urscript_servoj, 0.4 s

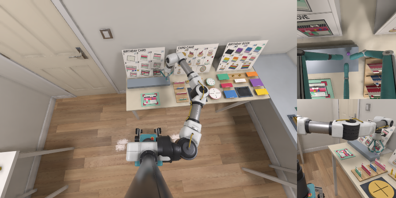R joints 90 30 -85 52 -95 89 -38, 713 -205 43, -1 0 -100, -49 -87 0, 22, tips 0 -17 167, 15 9 167, -15 8 167. Torso joints 286. Base. Camera 113 -8 985, 36 0 -93, -2 -100 0
servoj([1.5686, 0.5264, -1.4801, 0.9135, -1.6585, 1.5610, -0.6688])
rq_move(223)
set_thumb([0.000, -0.017, 0.167])
set_index([0.015, 0.009, 0.167])
set_middle([-0.015, 0.008, 0.167])
set_torso([0.286])
set_base([0.000, 0.000, 0.0000])

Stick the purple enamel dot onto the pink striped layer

servoj([1.5705, 0.5167, -1.4811, 0.8768, -1.6658, 1.5515, -0.6959])
set_thumb([0.000, -0.018, 0.167])
